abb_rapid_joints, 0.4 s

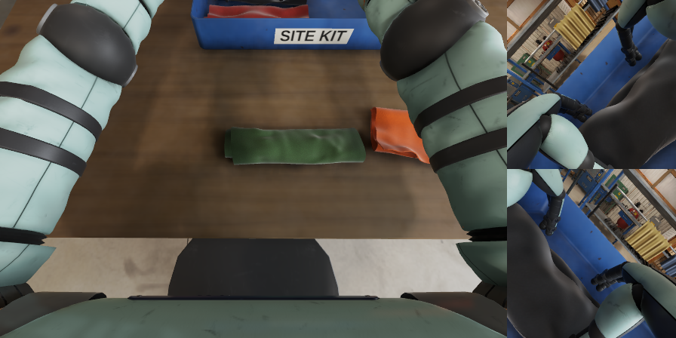R joints 102 21 -51 31 70 -67 47, 803 -64 26, 10 5 -99, 99 8 10, 81, tips 13 -8 104, 18 88 105, 4 87 106. L joints 99 18 -38 32 59 -72 47, 800 60 26, 10 -5 -99, -99 8 -10, 81, tips 13 9 104, 18 -88 105, 4 -88 106. Torso joints 126. Base. Head 0 55. Camera 210 0 339, 31 0 -95, 0 -100 0
T_ROB_R: MoveAbsJ [101.8,20.9,-51.1,31.2,69.8,-67.4,47.2], vmax, fine, tool0;
T_ROB_R: g_MoveTo 80.6;
T_ROB_R: Set_thumb [12.6,-8.4,103.6];
T_ROB_R: Set_index [17.5,87.7,104.7];
T_ROB_R: Set_middle [3.7,87.2,105.5];
T_ROB_L: MoveAbsJ [99.2,18.3,-38.0,32.3,59.4,-71.8,46.8], vmax, fine, tool0;
T_ROB_L: g_MoveTo 80.6;
T_ROB_L: Set_thumb [12.6,8.7,103.6];
T_ROB_L: Set_index [18.1,-88.1,104.5];
T_ROB_L: Set_middle [3.5,-87.9,105.5];
Set_torso [126.4];
Set_base [0.0,0.0,0.0];
Set_head [0.0,55.0];

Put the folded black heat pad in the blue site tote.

T_ROB_R: MoveAbsJ [102.4,20.6,-50.8,30.3,70.1,-67.5,46.7], vmax, fine, tool0;
T_ROB_R: Set_thumb [12.7,-8.3,103.8];
T_ROB_R: Set_index [17.4,87.8,104.6];
T_ROB_R: Set_middle [3.8,87.4,105.5];
T_ROB_L: MoveAbsJ [99.7,18.2,-37.8,31.7,59.5,-71.9,46.5], vmax, fine, tool0;
T_ROB_L: Set_thumb [12.7,8.4,103.8];
T_ROB_L: Set_index [18.0,-87.6,104.4];
T_ROB_L: Set_middle [3.6,-88.1,105.5];
Set_base [0.1,-0.2,0.0];
